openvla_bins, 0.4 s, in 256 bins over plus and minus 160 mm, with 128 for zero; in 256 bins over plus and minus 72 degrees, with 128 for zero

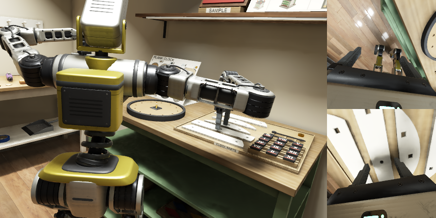R 261 69 1042, -8 95 29, 62 -18 76, 70. L -375 -142 1114, -8 95 29, 100 8 2, 110. Base. Camera 388, 8 -95 -29

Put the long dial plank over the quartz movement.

127 139 131 128 128 128 163 128 128 128 128 128 128 255 128 128 128
